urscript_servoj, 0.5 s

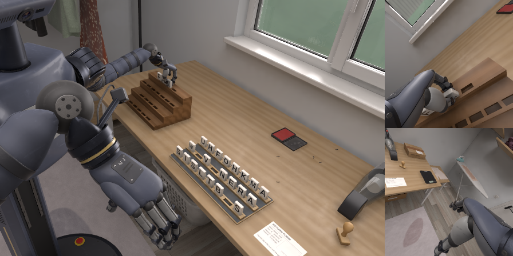R joints 102 50 -68 112 76 -98 58, 513 -203 1225, 0 0 -100, 100 0 0, 96, tips 15 -12 123, 21 106 124, 4 106 125, -13 107 122, -28 104 102. L joints -41 40 81 77 51 -65 -7, 97 825 913, 0 4 -100, -52 -86 -3, 7, tips 15 -35 124, 24 -57 125, 7 -58 125, -10 -43 56, -22 -41 51. Torso joints 720. Base. Camera 680 -490 1646, -26 78 -58, 93 36 8
servoj([1.7801, 0.8807, -1.1790, 1.9591, 1.3346, -1.7148, 1.0091]) # right
rq_move(0) # right
set_thumb([0.015, -0.012, 0.123]) # right
set_index([0.021, 0.106, 0.124]) # right
set_middle([0.004, 0.106, 0.125]) # right
set_ring([-0.013, 0.107, 0.122]) # right
set_little([-0.028, 0.104, 0.102]) # right
servoj([-0.7188, 0.7061, 1.4140, 1.3406, 0.8971, -1.1359, -0.1189]) # left
rq_move(236) # left
set_thumb([0.015, -0.035, 0.124]) # left
set_index([0.024, -0.057, 0.125]) # left
set_middle([0.007, -0.058, 0.125]) # left
set_ring([-0.010, -0.043, 0.056]) # left
set_little([-0.022, -0.041, 0.051]) # left
set_torso([0.720])
set_base([0.000, 0.000, 0.0000])

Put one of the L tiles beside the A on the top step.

servoj([-0.7189, 0.7043, 1.4126, 1.3421, 0.8953, -1.1351, -0.1182]) # left
rq_move(209) # left
set_thumb([0.015, -0.029, 0.125]) # left
set_index([0.024, -0.063, 0.126]) # left
set_middle([0.007, -0.063, 0.126]) # left
set_ring([-0.010, -0.042, 0.057]) # left
set_little([-0.021, -0.041, 0.052]) # left
set_base([0.000, 0.000, -0.0003])
